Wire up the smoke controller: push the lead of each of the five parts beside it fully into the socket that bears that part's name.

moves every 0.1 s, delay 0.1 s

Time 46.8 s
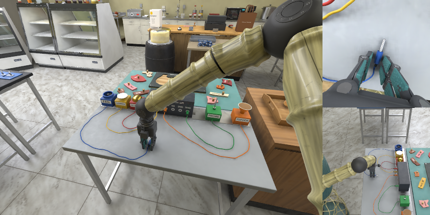C537 R481647371500600500597500474029e564512334

hold
R500502500500500500490
R500502500500500500490
R500502500499500500490
R500501500500500500480
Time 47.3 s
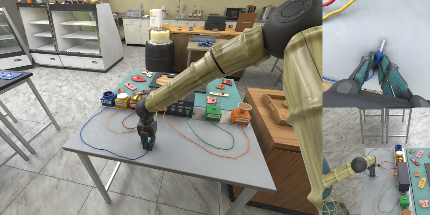C537 R481647371500600500597500474020e565512334

hold
hold
hold
hold
R501495502
R503488504
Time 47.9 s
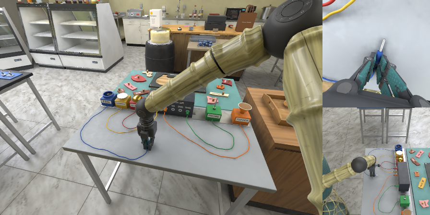C537 R481647371500600500597500474013e565512334

R505480506
R507473509e515492493
R511468514e519493493
R515469520e521495493
R522476527499499500500e521500496
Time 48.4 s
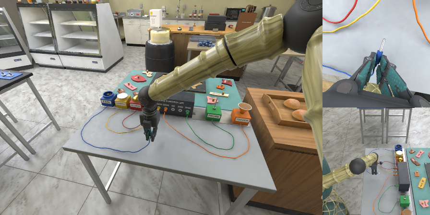C537 R485636375500600501597500474013e571508330

R527486532e521507499
R529494536500499500500e520511502
R530499536501498499500e517514504
R530501536e515514504
R528503535500499500500e513516505
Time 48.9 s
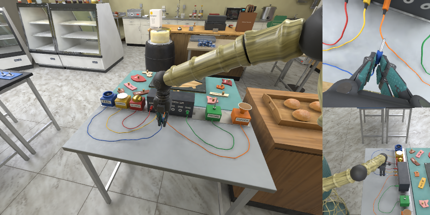C537 R501628395500600500597500477013e583512330

R524506532500499500500e509515506
R518511527e504516508
R510512519501499499500e501514507
R505511513e499511506
R502508508501499500500e498507504
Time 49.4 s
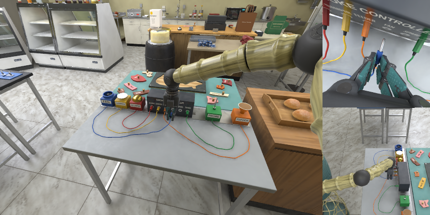C537 R511632409500600499598500478013e587522334

R501506505
hold
R500501501
hold
hold
hold
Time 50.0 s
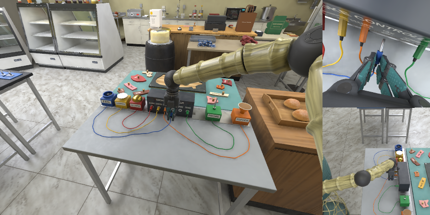C537 R512635412500600500598500479013e586524335

R500500501
R500499503
R500500504
R500500505
R501500506
R501499506
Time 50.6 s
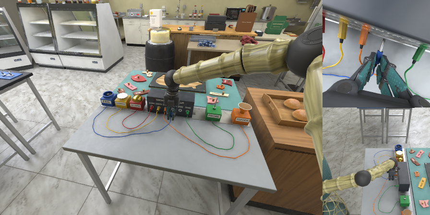C537 R512635413500600500598500479013e586525336

R501499505
R501500505
R501500505
R501500505
R501499505
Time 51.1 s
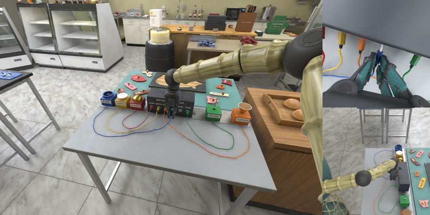C537 R513635416500600500598500479013e585526336

R501499505
R501500507
R501500507
R501500506
R501500507
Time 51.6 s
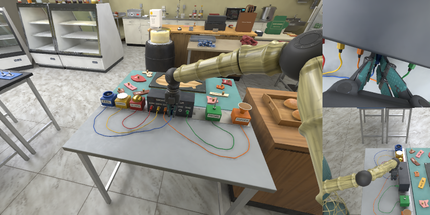C537 R513635419500600499598500479013e584527337

R502500509
R502500510e501505502
R502500510
R502500509
R501500508
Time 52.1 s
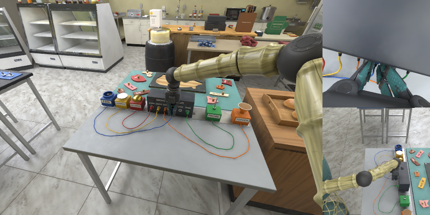C537 R514635421500600499598500479013e584529338

hold
hold
R500500502
R500500499
R499500498
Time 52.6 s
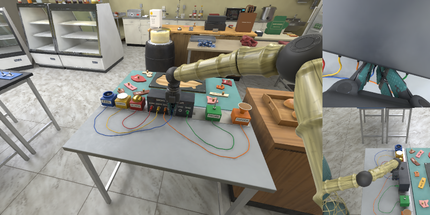C537 R514635422500600499598500479013e584529338

hold
hold
R500499500
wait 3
R500500499500500500516
hold
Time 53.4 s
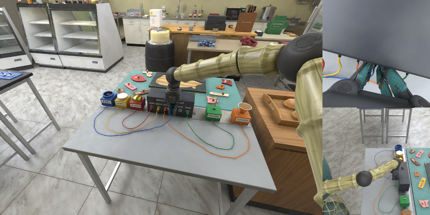C537 R514635421500600500598500479013e584529338

hold
hold
R499497500
R499493499
R499487497
